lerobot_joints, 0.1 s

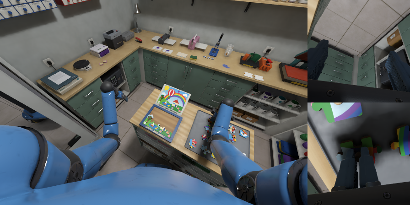R joints 27 30 63 0 -93 -86, 555 -455 30, 0 0 -100, -86 51 0, 10. L joints 14 20 102 5 -102 -14, 590 324 168, 35 -1 -94, 3 100 0, 94. Torso joints 765. Base. Camera 104 7 822, 59 6 -81, 9 -100 0
{"right_j1.pos": 26.7, "right_j2.pos": 29.9, "right_j3.pos": 63.2, "right_j4.pos": 0.0, "right_j5.pos": -93.2, "right_j6.pos": -86.0, "right_grip.pos": 11, "left_j1.pos": 14.3, "left_j2.pos": 19.9, "left_j3.pos": 102.2, "left_j4.pos": 5.4, "left_j5.pos": -102.5, "left_j6.pos": -13.9, "left_grip.pos": 100, "t1.pos": 765.0, "forward.pos": 0.0, "left.pos": 0.0, "turn_left.pos": 0.0}

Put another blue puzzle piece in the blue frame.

{"right_j1.pos": 26.4, "right_j2.pos": 29.4, "right_j3.pos": 66.9, "right_j4.pos": 0.0, "right_j5.pos": -96.4, "right_j6.pos": -85.2, "right_grip.pos": 0, "left_j1.pos": 14.3, "left_j2.pos": 19.9, "left_j3.pos": 102.3, "left_j4.pos": 5.5, "left_j5.pos": -102.5, "left_j6.pos": -13.9, "left_grip.pos": 100, "t1.pos": 765.0, "forward.pos": 0.0, "left.pos": 0.0, "turn_left.pos": 0.0}
